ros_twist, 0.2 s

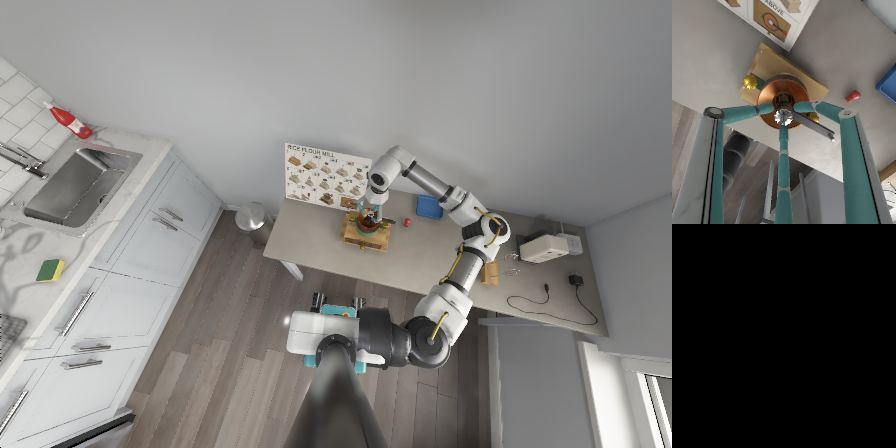R 488 -97 214, 0 0 -100, -9 -100 0, 36, tips 0 -25 199, 21 12 199, -21 12 199. Base. Camera 42 0 1076, 40 5 -91, 11 -99 0

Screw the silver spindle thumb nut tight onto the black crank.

twist: {linear: {x: -0.002, y: 0.000, z: 0.000}, angular: {x: 0.00, y: 0.00, z: 0.78}}
gripper: {position: 0.019}
thumb: {thumb_x: 0.000, thumb_y: 0.025, thumb_z: 0.000}
index: {index_x: -0.023, index_y: -0.013, index_z: 0.000}
middle: {middle_x: 0.023, middle_y: -0.012, middle_z: 0.000}
cmd_vel: {linear: {x: 0.000, y: 0.000}, angular: {z: 0.00}}
